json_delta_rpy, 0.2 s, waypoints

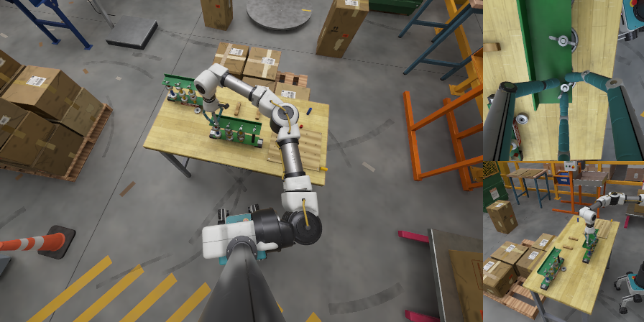R 626 59 187, 0 0 -100, -61 79 0, 20, tips 0 -14 200, 18 -1 199, -14 9 199. Base. Camera 47 -17 1042, 36 -4 -93, -13 -99 0

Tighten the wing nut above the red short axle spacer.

{"arm": {"position": {"x": -1.8, "y": 7.3, "z": 0.0}, "rotation": {"roll": 0.0, "pitch": 0.1, "yaw": -16.0}, "grip": 0.04, "thumb": {"thumb_x": 0.0, "thumb_y": -1.0, "thumb_z": 0.0}, "index": {"index_x": -4.0, "index_y": 5.0, "index_z": 0.0}, "middle": {"middle_x": 2.0, "middle_y": -2.0, "middle_z": 0.0}}}
